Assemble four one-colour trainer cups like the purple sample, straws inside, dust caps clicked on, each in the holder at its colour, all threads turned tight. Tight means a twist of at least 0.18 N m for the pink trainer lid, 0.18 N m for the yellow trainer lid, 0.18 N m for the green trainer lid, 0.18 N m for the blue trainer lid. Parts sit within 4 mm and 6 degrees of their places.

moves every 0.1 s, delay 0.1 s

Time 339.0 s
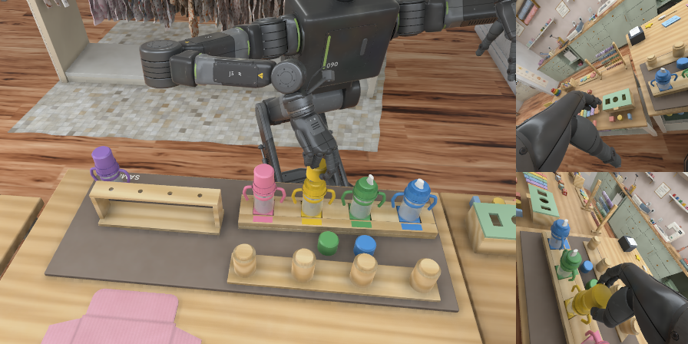C545 R534664419499600501559501419039t515520624i524574626m506574625r490543556l478542551e443619460 L642624468500600500470500595096t515512623i521394624m504394625r487393622l472396602e691614532

R500503500
hold
hold
Rt503528492m500487496
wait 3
R499500500t504530492i497485496m500486496
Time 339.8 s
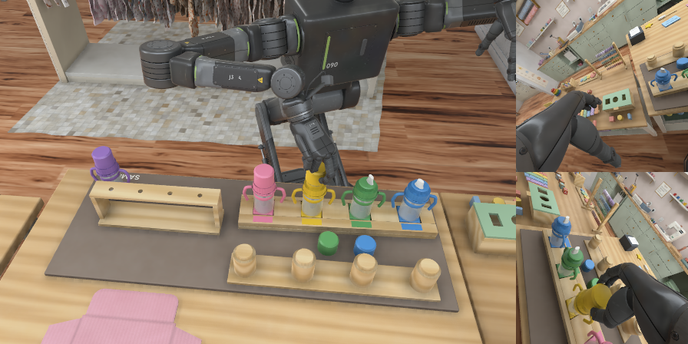C545 R534666419500600501559501419040t515519624i525574626m506575625r490543556l478542551e443619460 L642624468500600500470500595096t515512623i521394624m504394625r487393622l472396602e691614532

hold
hold
hold
R500500501t503532491i498483496m500485495
R500502501
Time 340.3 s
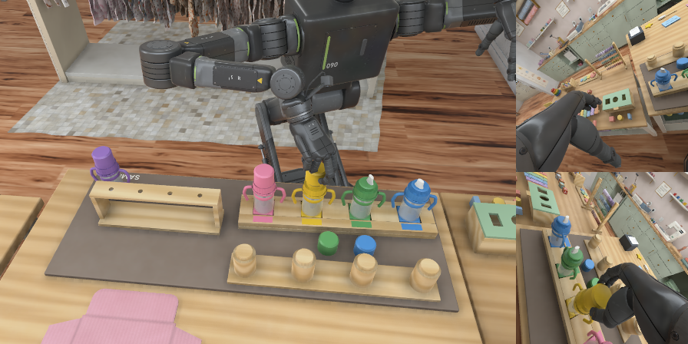C545 R534666419500600501559501419041t516518624i524574625m506574625r490543556l478542551e443620460 L642624468500600500470500595096t515512623i521394624m504394625r487393622l472396602e691614532

R500504501
R500505501
R500505501t502532491
R500505501
R500505500
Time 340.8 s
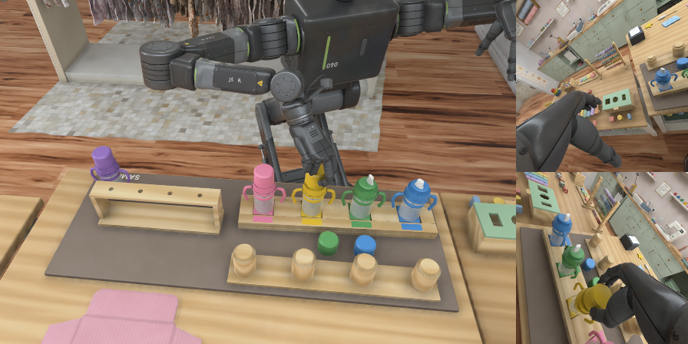C545 R534669419499600501559501419041t516518624i524574625m506574625r490543556l478542551e443620460 L642624468500600500470500595096t515512623i521394624m504394625r487393622l472396602e691614532

R500505500499500500500
R500505500
R500506501
R499507501
R499508501
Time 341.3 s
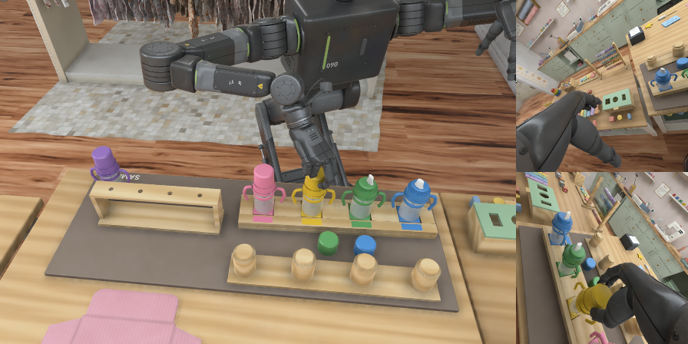C545 R534671419500600499559500419041t515518624i524574625m505574625r490543556l478542551e443621460 L642624468500600500470500595096t515512623i521394624m504394625r487393622l472396602e691614532

R499508501
R499508501
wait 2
R499504500t501517497i499491499m500492499
R500500500t500501500i500500501m500499500
R500500500t500499500i500501500m500501500
